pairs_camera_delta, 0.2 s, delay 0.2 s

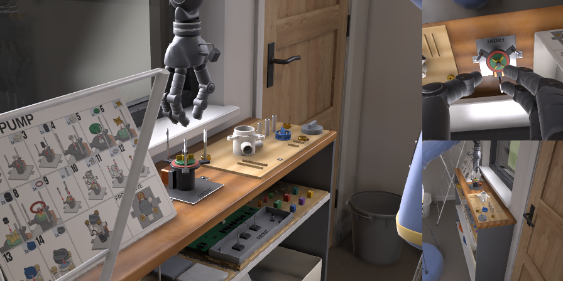R -51 -61 1407, 0 95 32, -67 24 -70, 33, tips 0 -29 176, 15 27 178, -15 26 178. Camera 1427, 0 -95 -32

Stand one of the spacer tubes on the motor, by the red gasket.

position x=+49 y=-17 z=+91 rotation rx=-0.1 ry=-11.3 rz=-3.9 grip=-12 thumb thumb_x=+0 thumb_y=+7 thumb_z=-1 index index_x=+0 index_y=-7 index_z=-1 middle middle_x=+0 middle_y=-8 middle_z=-1
